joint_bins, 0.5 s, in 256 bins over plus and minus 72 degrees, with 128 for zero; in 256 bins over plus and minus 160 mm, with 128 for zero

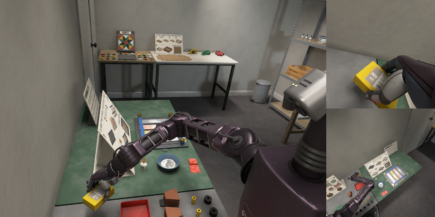R joints 43 69 -55 114 38 -69 83, 493 -312 121, 9 15 -98, 85 -52 0, 53, tips 20 11 104, 17 78 107, 2 75 105, -11 73 102, -23 73 92. Torso joints 692. Base. Camera 423 257 765, -21 -86 -46, -98 20 7

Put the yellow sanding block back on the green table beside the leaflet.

136 115 125 108 120 111 147 122 128 128 128 128 128 128 128 128 128 128 128 128 128 129 128 128 128 128 128
